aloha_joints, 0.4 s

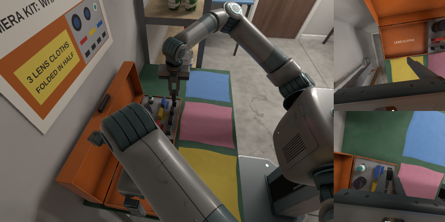R joints 124 29 -112 94 -66 92 -36, 613 -193 910, 1 -14 -99, -100 -7 0, 19. L joints 130 37 -110 81 -60 101 -139, 622 283 1019, 0 0 -100, 0 -100 0, 128. Torso joints 461. Base. Camera 535 423 1503, 12 -64 -76, -99 -16 -2
[2.275, 0.653, -1.917, 1.414, -1.050, 1.760, -2.428, 1.00, 2.158, 0.514, -1.951, 1.633, -1.159, 1.600, -0.635, 0.15, 0.461, 0.000, 0.000, 0.000]

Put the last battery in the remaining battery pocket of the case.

[2.275, 0.654, -1.917, 1.414, -1.050, 1.760, -2.428, 1.00, 2.137, 0.511, -1.963, 1.652, -1.167, 1.570, -0.549, 0.13, 0.461, 0.000, 0.000, 0.000]
